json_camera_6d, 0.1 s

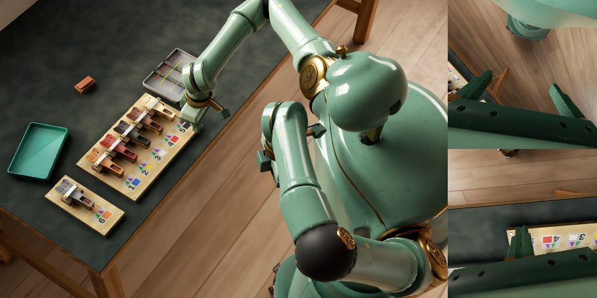R -73 -60 1791, -6 56 83, -44 73 -52, 0. L 112 71 1392, -1 57 82, 26 79 -55, 110. Camera 1472, 1 -57 -82
{"right": {"position": [-0.073, -0.060, 1.791], "rotation": [0.898, 0.392, -0.198, -0.435, 0.732, -0.525], "gripper": 0.000}, "left": {"position": [0.112, 0.071, 1.392], "rotation": [0.966, -0.207, 0.153, 0.257, 0.793, -0.552], "gripper": 0.110}}

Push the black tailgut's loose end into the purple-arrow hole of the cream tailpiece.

{"right": {"position": [-0.074, -0.061, 1.793], "rotation": [0.898, 0.394, -0.196, -0.436, 0.732, -0.524], "gripper": 0.000}, "left": {"position": [0.112, 0.070, 1.392], "rotation": [0.966, -0.207, 0.153, 0.257, 0.793, -0.552], "gripper": 0.110}}
